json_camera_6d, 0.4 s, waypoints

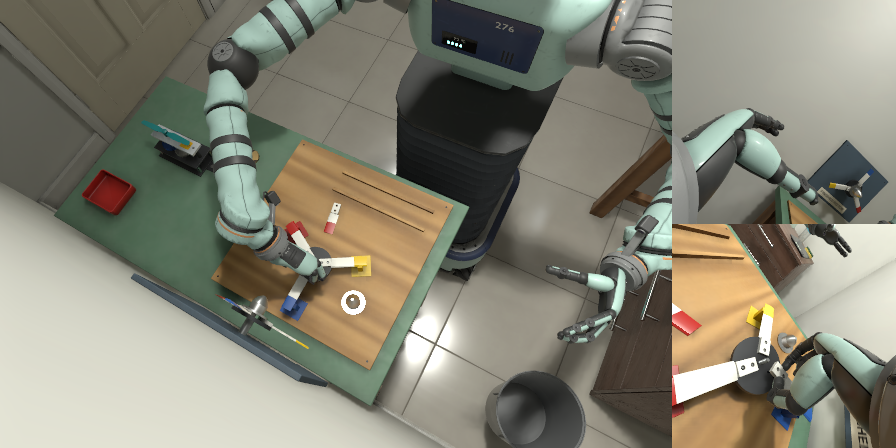R -57 99 862, 3 45 89, 88 41 -24, 6, tips 15 26 90, 15 50 91, 6 37 56. L 337 115 660, -100 -1 0, 1 -87 48, 81, tips 13 10 103, 18 -89 104, 3 -89 105. Base. Camera 867, -11 -37 -92
{"right": {"position": [-0.057, 0.099, 0.862], "rotation": [0.479, -0.789, 0.385, 0.877, 0.414, -0.243], "gripper": 0.006, "thumb": [0.015, 0.026, 0.090], "index": [0.015, 0.050, 0.091], "middle": [0.006, 0.037, 0.056]}, "left": {"position": [0.337, 0.115, 0.660], "rotation": [0.002, -0.484, -0.875, 0.006, -0.875, 0.484], "gripper": 0.081, "thumb": [0.013, 0.010, 0.103], "index": [0.018, -0.089, 0.104], "middle": [0.003, -0.089, 0.105]}, "base": [0.000, 0.000, 0.000]}

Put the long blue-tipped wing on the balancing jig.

{"right": {"position": [-0.056, 0.104, 0.874], "rotation": [0.484, -0.775, 0.407, 0.875, 0.422, -0.238], "gripper": 0.002, "thumb": [0.015, 0.028, 0.089], "index": [0.016, 0.048, 0.090], "middle": [0.006, 0.037, 0.055]}, "left": {"position": [0.337, 0.115, 0.660], "rotation": [0.002, -0.484, -0.875, 0.005, -0.875, 0.484], "gripper": 0.081, "thumb": [0.013, 0.010, 0.103], "index": [0.018, -0.089, 0.104], "middle": [0.003, -0.089, 0.105]}, "base": [0.000, 0.000, 0.000]}
